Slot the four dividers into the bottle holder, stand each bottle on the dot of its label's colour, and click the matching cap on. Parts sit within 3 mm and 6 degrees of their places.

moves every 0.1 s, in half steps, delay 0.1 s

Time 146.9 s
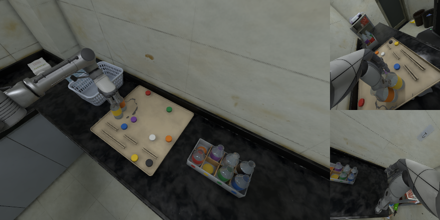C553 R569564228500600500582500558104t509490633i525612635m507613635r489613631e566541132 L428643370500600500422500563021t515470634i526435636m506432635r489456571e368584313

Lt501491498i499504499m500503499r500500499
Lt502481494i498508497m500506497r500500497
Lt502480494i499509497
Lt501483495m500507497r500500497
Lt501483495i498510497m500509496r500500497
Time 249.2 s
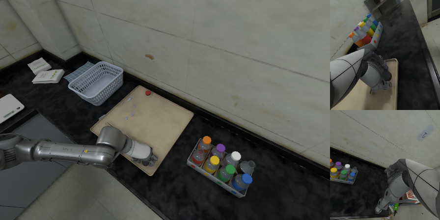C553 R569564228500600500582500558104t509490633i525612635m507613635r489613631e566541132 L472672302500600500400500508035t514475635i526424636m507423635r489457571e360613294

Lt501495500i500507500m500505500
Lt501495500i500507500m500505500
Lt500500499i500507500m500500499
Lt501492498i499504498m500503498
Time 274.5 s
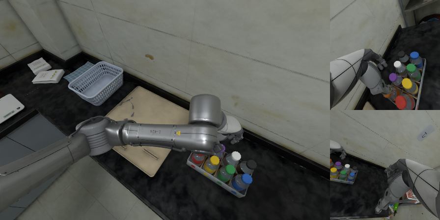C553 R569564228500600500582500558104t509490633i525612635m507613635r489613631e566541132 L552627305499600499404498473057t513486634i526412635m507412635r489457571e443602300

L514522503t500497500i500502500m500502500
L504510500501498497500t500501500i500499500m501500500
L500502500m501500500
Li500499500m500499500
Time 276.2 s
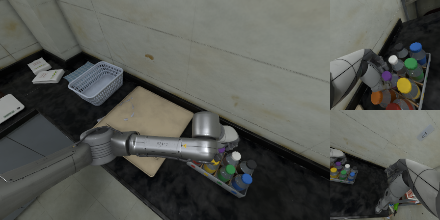C553 R569564228500600500582500558104t509490633i525612635m507613635r489613631e566541132 L554643306500600500404500472030t514475634i526429635m507428636r489457571e443608296

Li500505500m500499500
Li500505500
Lt501494499i499502499m500502499
Lt501487498i499503498m500506498r500499497
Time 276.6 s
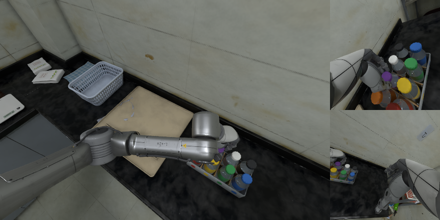C553 R569564228500600500582500558104t509490633i525612635m507613635r489613631e566541132 L554643306500600500404500471029t514475634i526432636m507428635r489457571e443608296

Lt501488498m500505499r500500497
Lt501489498i499505499m500504499r500500497
Lt501488497i499507498m500506498r500500497
L497496499t501486497i499508498m500507498r500500497
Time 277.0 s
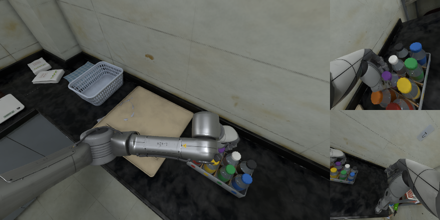C553 R569564228500600500582500558104t509490633i525612635m507613635r489613631e566541132 L554643306500600500404500471027t515474634i526432635m507428635r489456567e443608296

L497488499t501486497r500499497
L498476501t501486497r500499497e508484510
L498460501t501486497r500499497
L498448501t501486497r500499497
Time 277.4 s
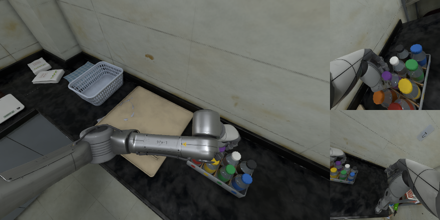C553 R569564228500600500582500558104t509490633i525612635m507613635r489613631e566541132 L554638306500600500404500472027t515474634i526432635m507429635r489455563e443606298

L498438501t501486497
L498434501t501486497r500499498
L498438501t501486497r500499499
L500448500t501486497
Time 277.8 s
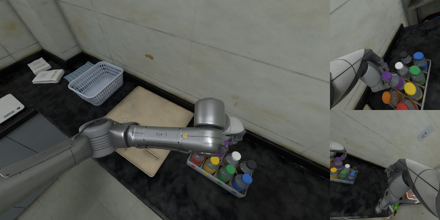C553 R569564228500600500582500558104t509490633i525612635m507613635r489613631e566541132 L554625306500600500404500471027t515474634i526432635m507429635r489454560e445601300

L498462501t501486497
L498474501t501486497
L497486499t501486497
Lt500486497m499507497
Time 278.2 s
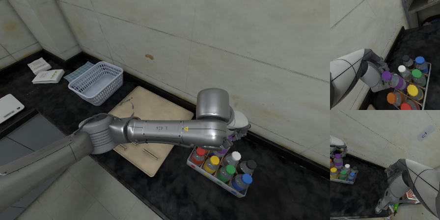C553 R569564228500600500582500558104t509490633i525612635m507613635r489613631e566541132 L554620306500600500404500471027t515474634i526432635m507429635r489454560e446598301

Lt500486497
Lt500486497
Lt500486497m500506498
Lt500486497
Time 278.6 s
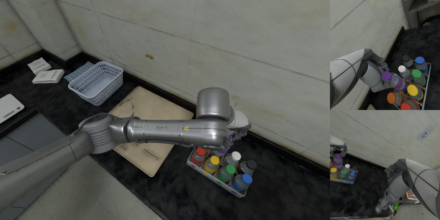C553 R569564228500600500582500558104t509490633i525612635m507613635r489613631e566541132 L554620306500600500404500471027t515474634i526432635m506429635r489454560e446598301

L501500497503500503500t500486497
L503502497507500506500t500486497
Lt500486497
L499498498503500501500t500486497
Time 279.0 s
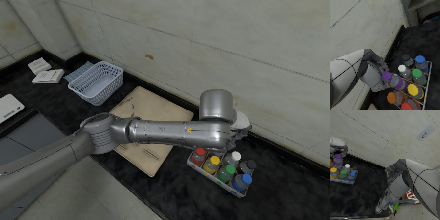C553 R569564227500600500582500558104t509490633i525612635m507613635r489613631e566541132 L555620306497600503404498471027t515474634i526432635m507429635r489454560e448597301

Lt500486497
Lt500486497
Lt500487497i499506498
L498506501498500501500t500488497m500505498
L499516503t500489497i499505498
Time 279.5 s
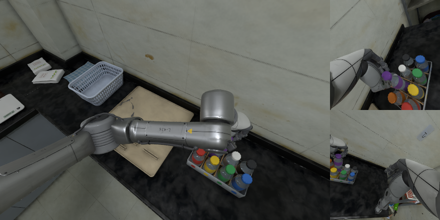C553 R569564228500600500582500558104t509490633i525612635m507613635r489613631e566541132 L555620306497600503404498471027t515474634i526432635m507429635r489454560e448597301

L498528501t500489498i499505499
L497538499t499490498m500504499
L497542499t499490498i499505499
L497542499t499490498
